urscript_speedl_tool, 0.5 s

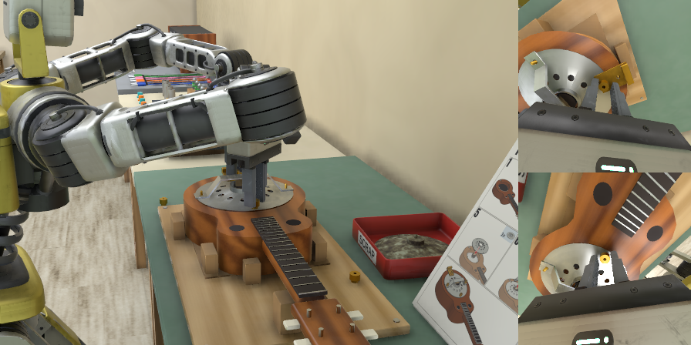R -7 392 1051, 0 100 0, -52 0 -86, 23. L -49 388 1215, 0 100 0, 42 0 91, 23. Base. Camera 485, 0 31 95, 100 0 0

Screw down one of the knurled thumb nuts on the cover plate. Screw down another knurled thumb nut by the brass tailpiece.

speedl(in_tool([0.000, 0.000, 0.001, -0.01, 0.00, -2.21]), a=5) # right
rq_move(202) # right
speedl(in_tool([0.000, 0.000, 0.000, 0.00, 0.00, -2.21]), a=5) # left
rq_move(202) # left
set_base([0.000, 0.000, 0.000])
